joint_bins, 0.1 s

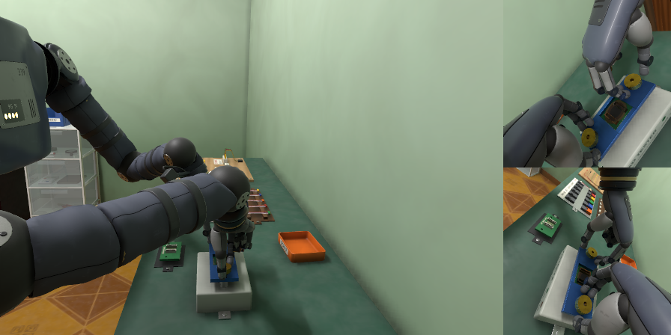R joints 53 32 -66 90 80 -61 -37, 510 -49 89, 0 -1 -100, 11 99 -1, 35, tips 15 22 124, 24 72 125, 7 72 125, -10 41 58, -22 41 52. L joints 28 24 -47 112 15 -82 38, 499 71 88, 0 1 -100, -97 25 0, 34, tips 14 -22 124, 24 -72 125, 6 -71 126, -10 -41 57, -22 -41 52. Torso joints 754. Base. Camera 519 -660 446, 6 97 -24, 100 -5 4

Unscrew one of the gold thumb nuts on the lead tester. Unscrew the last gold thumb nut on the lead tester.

120 129 132 142 93 127 179 108 128 128 128 128 128 128 128 128 128 128 128 130 128 128 129 135 136 125 122 160 143 92 112 128 128 128 128 128 128 128 128 128 128 128 130 128 128 129 128 128 128 128
